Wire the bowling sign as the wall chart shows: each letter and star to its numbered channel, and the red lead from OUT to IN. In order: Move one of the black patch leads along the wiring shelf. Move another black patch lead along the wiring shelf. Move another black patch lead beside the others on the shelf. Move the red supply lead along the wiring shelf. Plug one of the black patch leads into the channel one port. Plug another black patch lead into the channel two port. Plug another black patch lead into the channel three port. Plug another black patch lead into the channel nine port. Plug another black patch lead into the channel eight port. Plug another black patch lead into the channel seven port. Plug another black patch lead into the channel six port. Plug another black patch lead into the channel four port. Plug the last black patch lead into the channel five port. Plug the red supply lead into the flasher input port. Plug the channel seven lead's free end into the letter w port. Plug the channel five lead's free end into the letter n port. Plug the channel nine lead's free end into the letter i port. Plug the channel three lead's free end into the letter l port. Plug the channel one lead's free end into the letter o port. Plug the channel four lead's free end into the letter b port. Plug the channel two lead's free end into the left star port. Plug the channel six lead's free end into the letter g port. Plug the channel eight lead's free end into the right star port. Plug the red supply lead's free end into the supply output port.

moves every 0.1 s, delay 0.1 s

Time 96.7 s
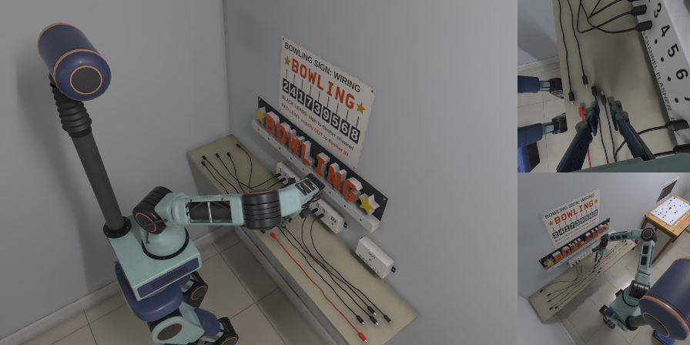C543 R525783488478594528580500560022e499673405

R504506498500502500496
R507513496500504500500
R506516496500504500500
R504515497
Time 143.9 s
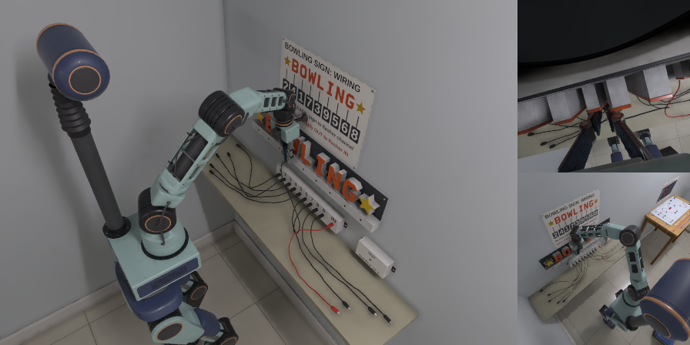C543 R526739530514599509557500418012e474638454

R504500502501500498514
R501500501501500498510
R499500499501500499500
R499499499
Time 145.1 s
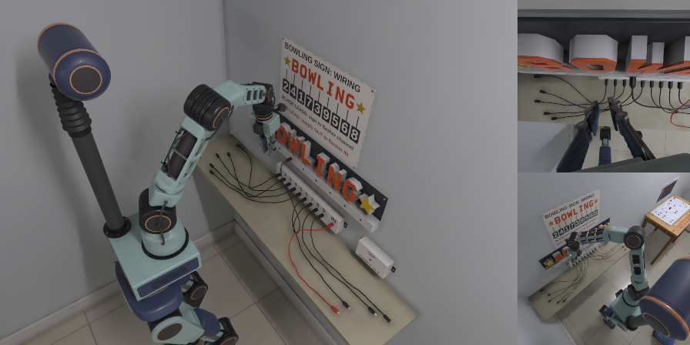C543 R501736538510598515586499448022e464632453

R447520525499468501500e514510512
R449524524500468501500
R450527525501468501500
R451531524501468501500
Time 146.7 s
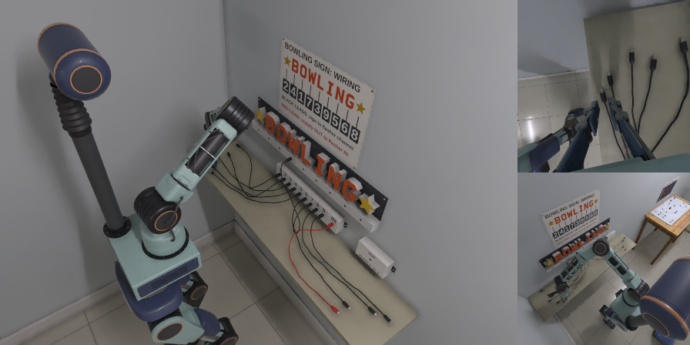C543 R447783566489599513574500567022e479664489

R499506501500496500500
R499512502500493500500
R499515502500495500500
R498516502
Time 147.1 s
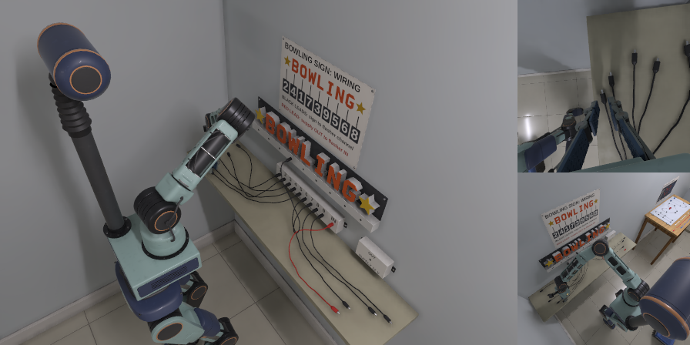C543 R447787566488598513570499571022e480667491

R497514503
R497511503
R498506502
hold
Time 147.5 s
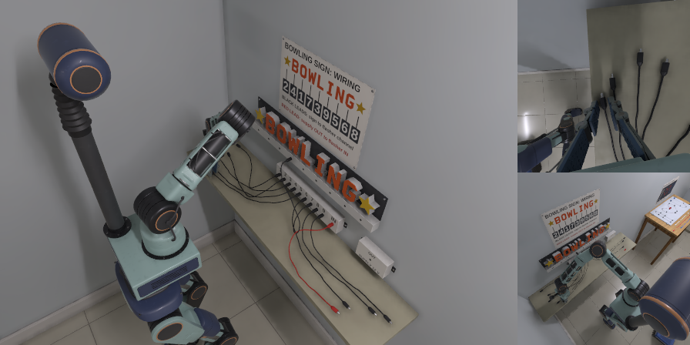C543 R446792567488598512569499572022e480670493

R500501501500500500497
hold
hold
hold
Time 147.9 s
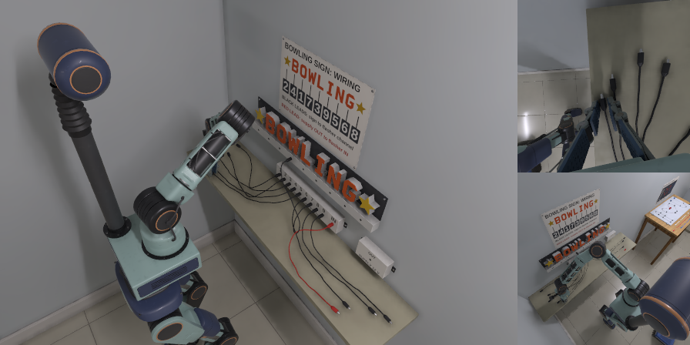C543 R446792567488599512569499572019e480670493

hold
R500501500500500500490
R500500500500500500490
R500500500500500500486
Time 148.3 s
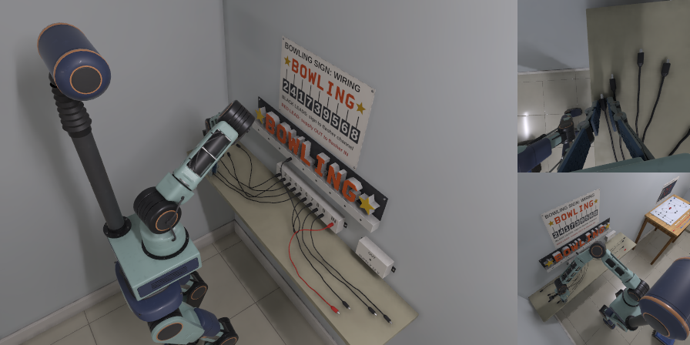C543 R446792567488599512569499572013e480670493

hold
hold
hold
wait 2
R500489500
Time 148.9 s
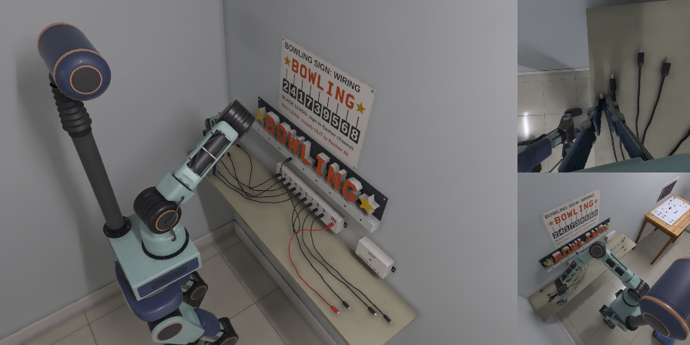C543 R446792567488599512569499572012e480670493

R500477498500501500500
R502465493500507500500
R505457486500514500500e495466474
R510451479499519500500e493460465
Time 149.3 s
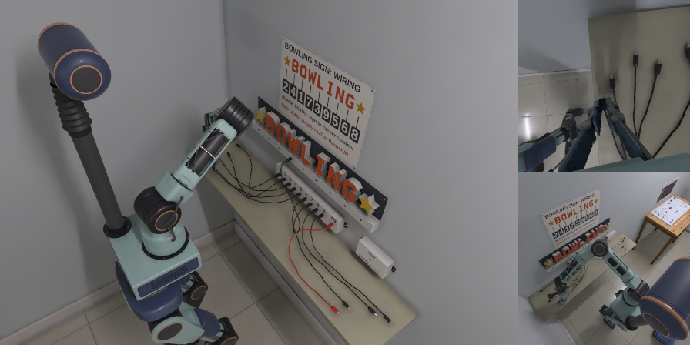C543 R446783566489598513573499569012e479663489

R516449472499522500500e489457458
R522452467499523501500e487458453
R527457463499523501500e484462451
R531463462499523501500e482468452
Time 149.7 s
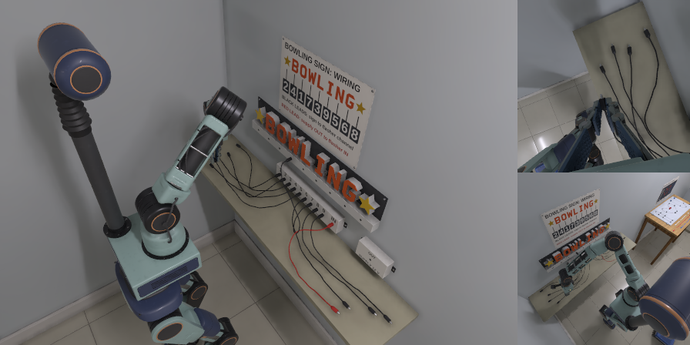C543 R453761554494598517591498542012e473645471

R534468461499523501500e479472454
R538471459499523500500e476476456
R540476459499522500500e475481462
R544480458499521501500
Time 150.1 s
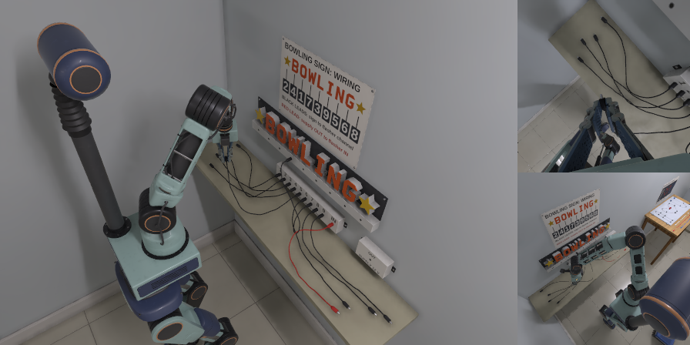C543 R469745535500598518600499505012e461629446

R545483459499521501500
R547486459499521500500
R548489460499521500500
R549491461499521500500
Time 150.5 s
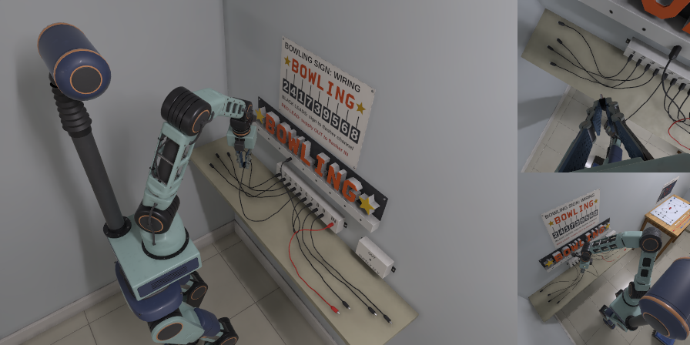C543 R486739519504598517597500477012e453626438

R550493462499522499500
R551495463500522499500
R551497465500521499500e513505490
R553499466499521499500
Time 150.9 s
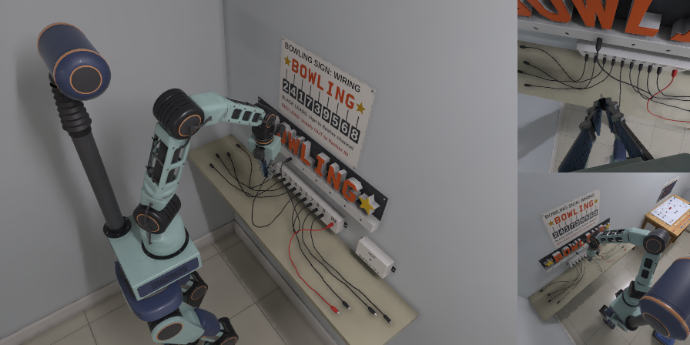C543 R508736502509598515585500447012e451625434

R554500466499522500500
R554501470500520499500
R554503471500517499500
R549506477499510499500
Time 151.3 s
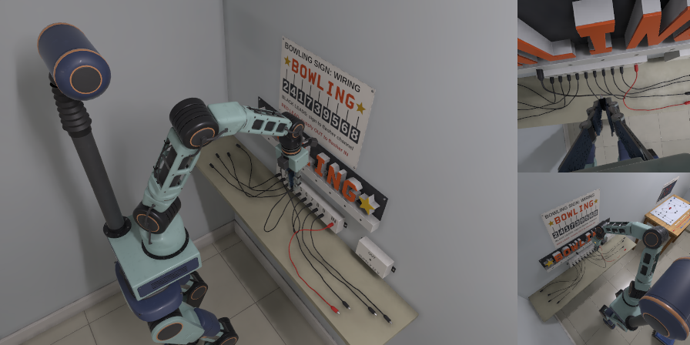C543 R532735488513598511564500423012e461629429

R541507484
R531507493
R522506498500500499500e518512496
R512504501
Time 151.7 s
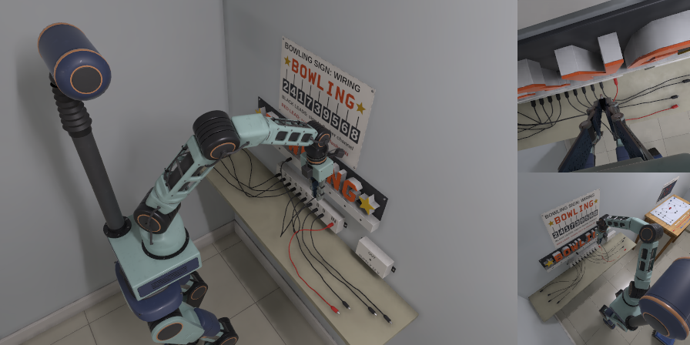C543 R550738480514599509557500417012e473636428

hold
hold
hold
hold
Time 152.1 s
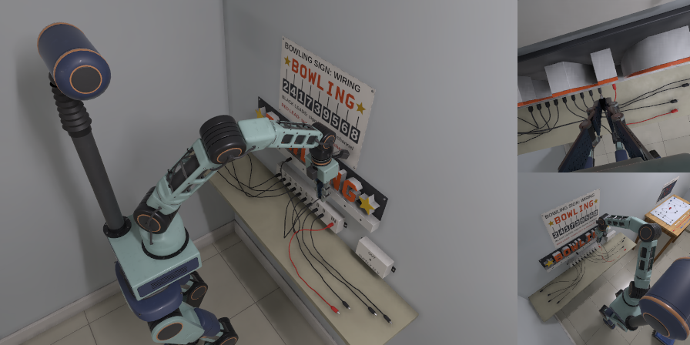C543 R553739480515598509557499417012e476638427

hold
hold
hold
hold
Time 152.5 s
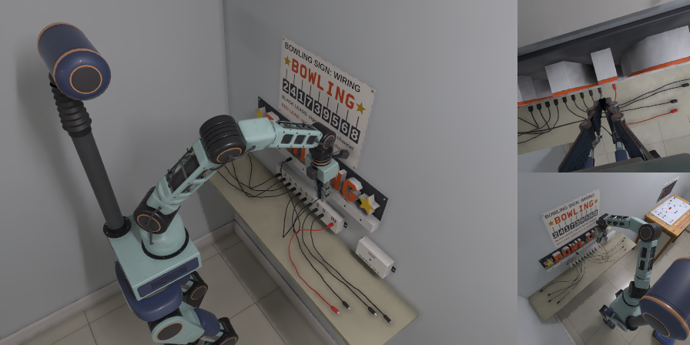C543 R553739480515598509557499418012e476638427

hold
R503500502500501500500
R506500504500503500500
R507501505
R506500505
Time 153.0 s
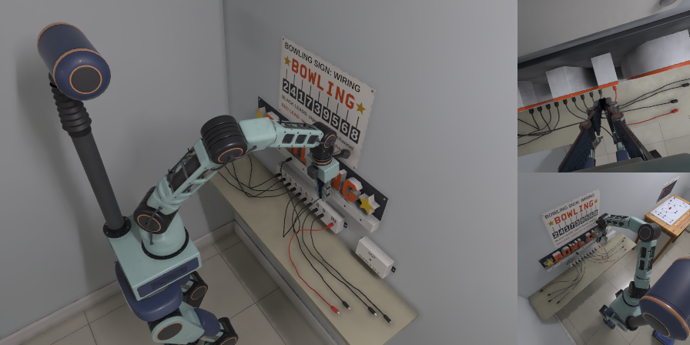C543 R554739481515598509555500416012e477639428

R506500504
R507500504
R508500505
R510500506
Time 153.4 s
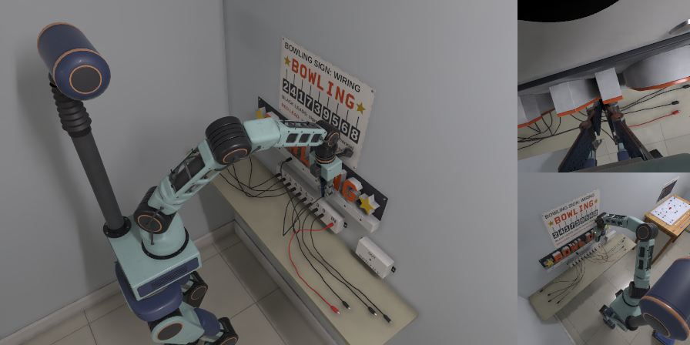C543 R557739483514599509554500416012e480641429

hold
hold
R505500503501500498500
hold
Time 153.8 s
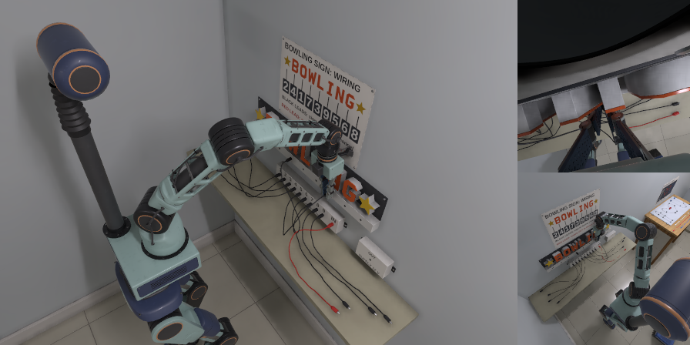C543 R558739484514599509555500416012e481642430

R505500503501500499515
R503500502501500499510
R499500500
R498501501
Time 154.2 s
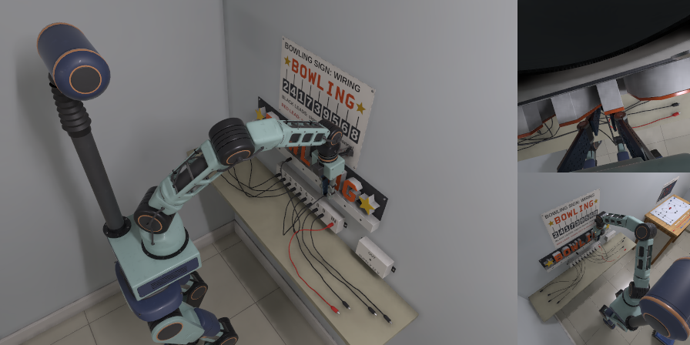C543 R558739483514599509555500416022e481642430

R498499500
R497489497
R496479492500502500500
R500477477500508499500
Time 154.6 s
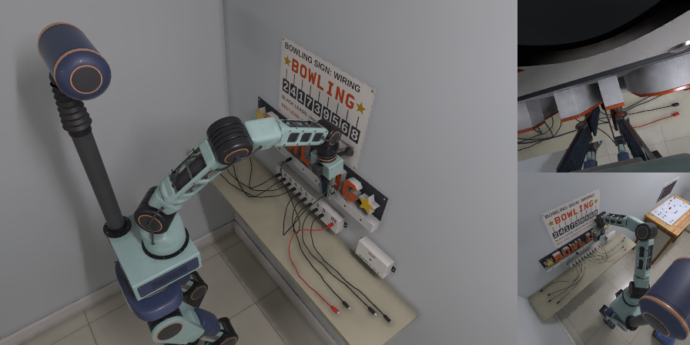C543 R557736483515598509554500416022e477639429

R507482460500516499500
R516491445501523499500
R522500440501526499500e498501486
R527511439500528499500e507507487
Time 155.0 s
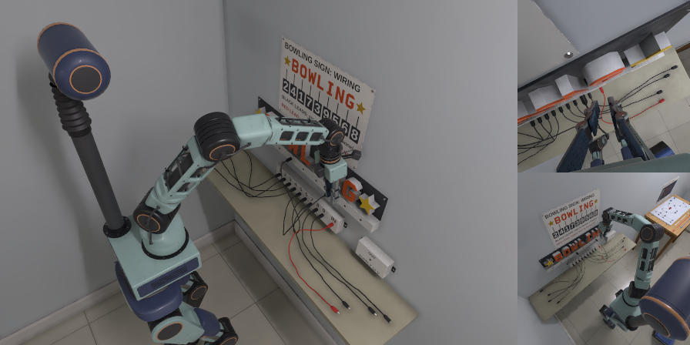C543 R561729464519598506530500405022e472636424

R529519441500529499500e513511490
R530525446500528498500e518515493
R530530449499528498500e522519495
R531536451499528498500e527524497
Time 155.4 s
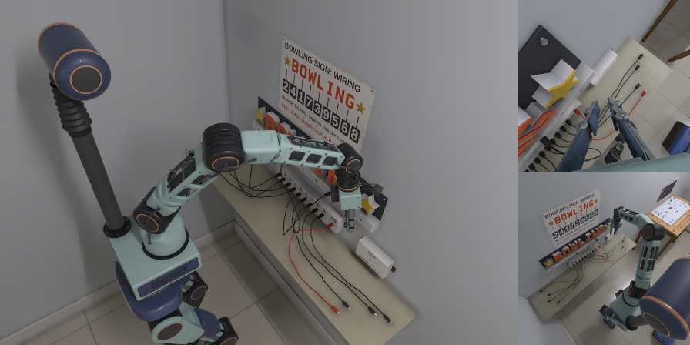C543 R572736442521598499493501400022e477640421

R531539456499528498500e529528498
R530541457498529498500
R530544458498531498500
R529546460498531497500
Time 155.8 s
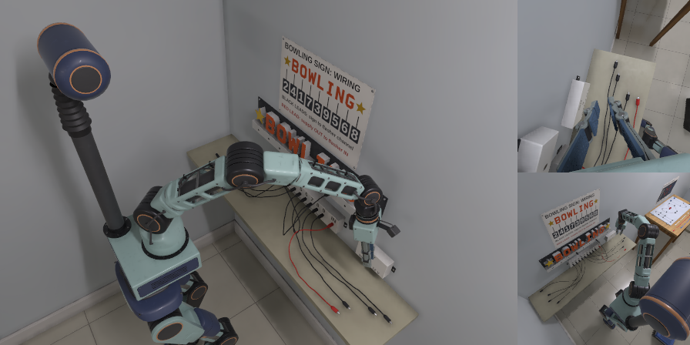C543 R587755419519597488446500416022e495658420

R527547461498530497500
R522542468498521498500
R517538476499511499500
R511530484499504499500
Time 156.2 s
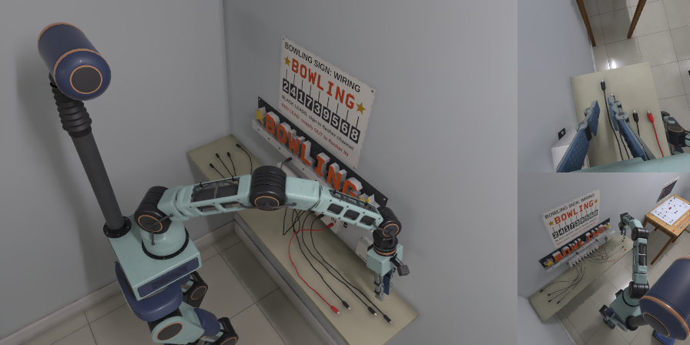C543 R597772404515597480420500440022e504675420

R506523491
R503512498
hold
R500500500500500499500
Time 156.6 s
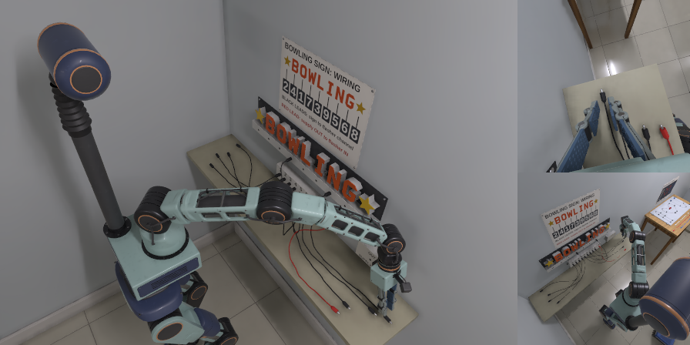C543 R601782399515597479418500443022e508685420

R500500500
hold
R501501500
R501506498500502500500
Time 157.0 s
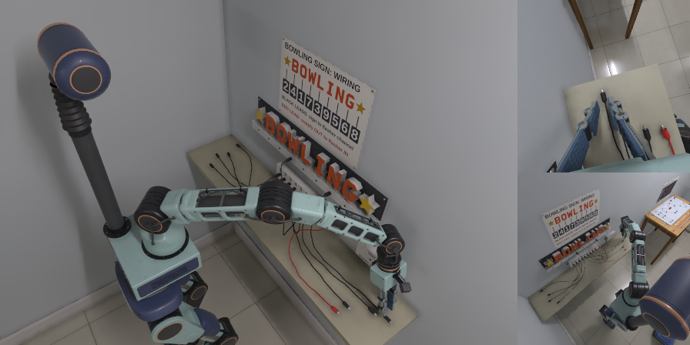C543 R600782399515597479417501444022e508684419

R502511496500504500500
R502515496500503500500
R502516497
R502515497
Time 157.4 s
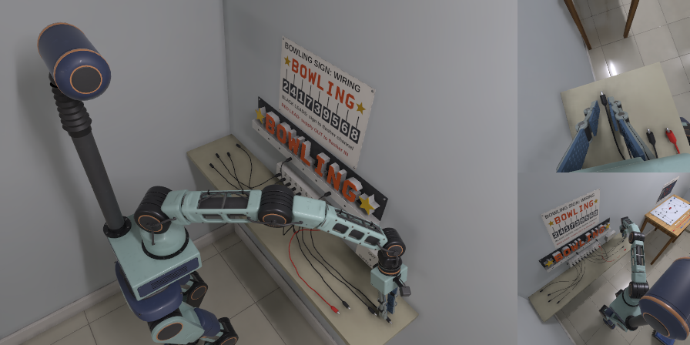C543 R601786398514597478415501447022e509689419

R502511496
R502506497
hold
hold
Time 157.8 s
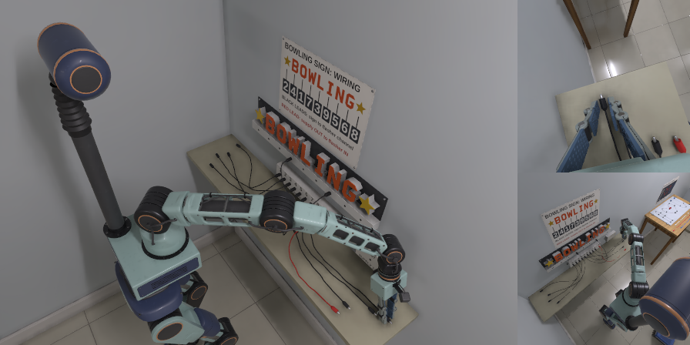C543 R602791397514597478415501447022e510693419

R500501500500500500490
R500501500500500500490
R500500500500500500481
hold
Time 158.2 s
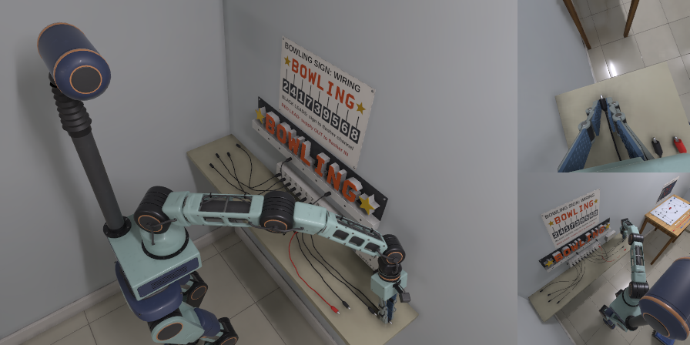C543 R602791397514597478415501447013e510693419

hold
hold
hold
hold
R500489500
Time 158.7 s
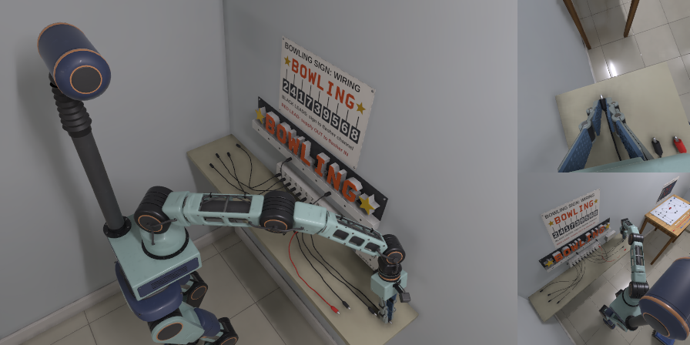C543 R602791397514597478415501447012e510693419

R499476501500499500500
R494461503500492500500e489465493
R489452506500484500500e481450489
R481445512500479500500e473440490
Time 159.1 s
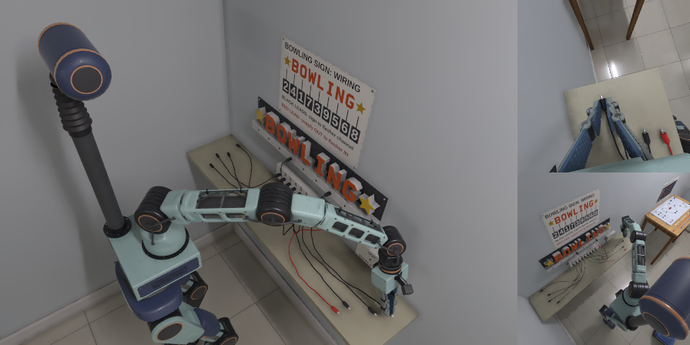C543 R600779398517596479420501440012e508685418

R474444519500476501500
R469447526500475501500
R465452531501475501500
R462458537501475502500
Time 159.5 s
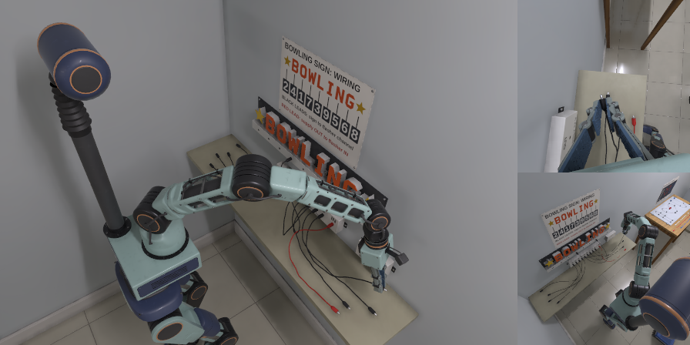C543 R588755407524596486447501415012e493658415

R462464540500476502500
R462470545500477502500e464469503
R461473549501477502500
R462478551501477501500
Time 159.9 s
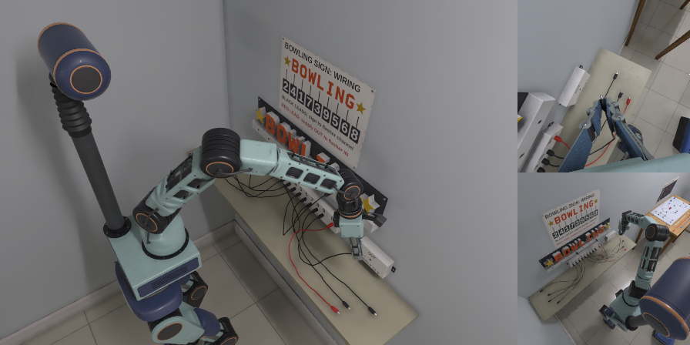C543 R569739428527596495485499401012e471637417

R464483554501476501500
R466487556500476501500
R467491558500476502500
R469495561501477502500
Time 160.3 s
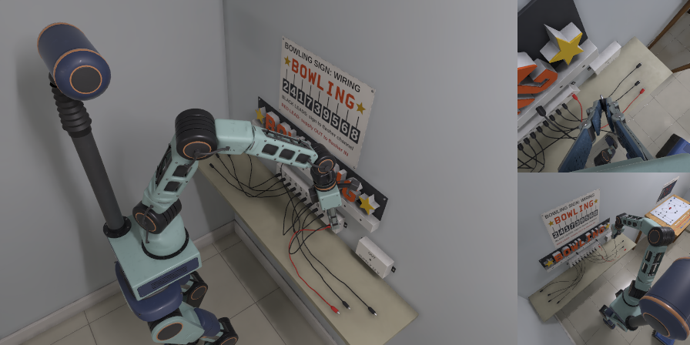C543 R556733448527596503516499401012e461630422

R472499563501476501500e495497506
R476503564501476501500e504501505
R480506562501478501500e511504507
R486509556501487501500e516506510
